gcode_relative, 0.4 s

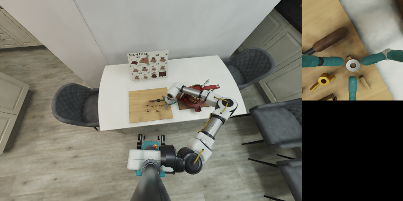R 503 -156 763, 0 0 -100, -78 -63 0, 36, tips 0 -24 167, 21 12 168, -21 12 167. Base. Camera 127 -5 1772, 39 2 -92, 4 -100 0

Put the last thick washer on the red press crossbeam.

G91 G1 X0.6 Y-0.6 Z-0.9 A0.0 B0.0 C0.0 S35.9
